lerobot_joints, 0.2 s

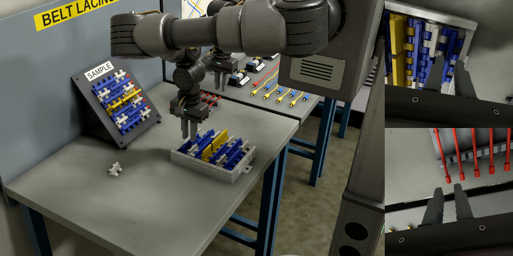R joints 83 28 -118 95 -59 -9 -114, 494 -232 67, 0 0 -100, 100 0 0, 18. L joints 80 14 -116 106 -66 -17 90, 416 116 71, 0 0 -100, 100 -1 0, 18. Torso joints 906. Base. Camera -181 1057 815, 44 -71 -54, -85 -53 0
{"right_j1.pos": 83.0, "right_j2.pos": 28.1, "right_j3.pos": -118.0, "right_j4.pos": 95.1, "right_j5.pos": -59.1, "right_j6.pos": -8.6, "right_j7.pos": -113.9, "right_grip.pos": 16, "left_j1.pos": 80.4, "left_j2.pos": 14.3, "left_j3.pos": -115.5, "left_j4.pos": 106.1, "left_j5.pos": -65.6, "left_j6.pos": -16.5, "left_j7.pos": 90.1, "left_grip.pos": 16, "t1.pos": 905.6, "forward.pos": 0.0, "left.pos": 0.0, "turn_left.pos": 0.0}

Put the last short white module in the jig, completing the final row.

{"right_j1.pos": 83.0, "right_j2.pos": 28.0, "right_j3.pos": -118.0, "right_j4.pos": 95.0, "right_j5.pos": -59.2, "right_j6.pos": -8.6, "right_j7.pos": -113.9, "right_grip.pos": 16, "left_j1.pos": 83.2, "left_j2.pos": 18.2, "left_j3.pos": -114.4, "left_j4.pos": 107.3, "left_j5.pos": -66.5, "left_j6.pos": -13.9, "left_j7.pos": 89.4, "left_grip.pos": 16, "t1.pos": 905.6, "forward.pos": 0.0, "left.pos": 0.0, "turn_left.pos": 0.0}
